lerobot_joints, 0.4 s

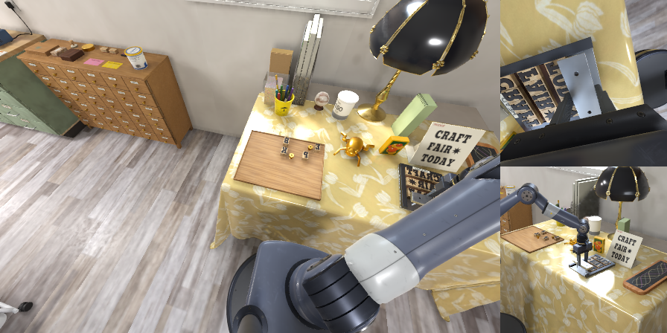R joints 46 67 50 0 63 51, 486 -438 61, 0 -1 -100, -99 11 0, 43. Torso joints 498. Base. Camera 10 170 751, 54 15 -83, 26 -96 0
{"j1.pos": 45.7, "j2.pos": 66.8, "j3.pos": 50.3, "j4.pos": -0.1, "j5.pos": 62.5, "j6.pos": 50.6, "grip.pos": 39, "t1.pos": 497.8, "forward.pos": 0.0, "left.pos": 0.0, "turn_left.pos": 0.0}

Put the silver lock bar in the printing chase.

{"j1.pos": 46.3, "j2.pos": 65.9, "j3.pos": 52.2, "j4.pos": -0.1, "j5.pos": 61.5, "j6.pos": 50.1, "grip.pos": 29, "t1.pos": 497.8, "forward.pos": -0.1, "left.pos": -0.2, "turn_left.pos": 0.0}
